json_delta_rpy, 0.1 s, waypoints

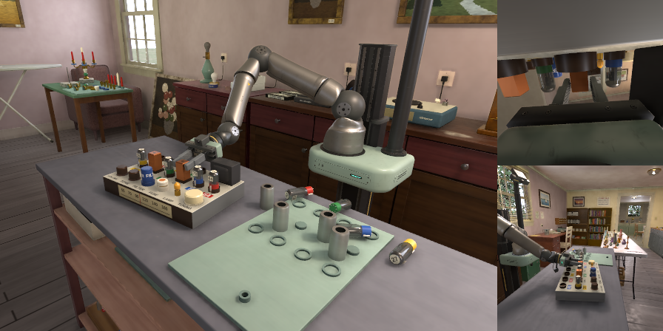R 625 -192 105, 97 18 -19, -19 98 0, 38. Base. Camera 1120 555 460, -67 -65 -37, -70 71 2

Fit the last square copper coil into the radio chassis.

{"arm": {"position": {"x": -0.5, "y": -0.2, "z": -0.3}, "rotation": {"roll": -0.4, "pitch": 1.0, "yaw": -0.3}, "grip": 0.33}, "base": {"forward": 0.1, "left": 0.5, "turn_left": 0.0}}
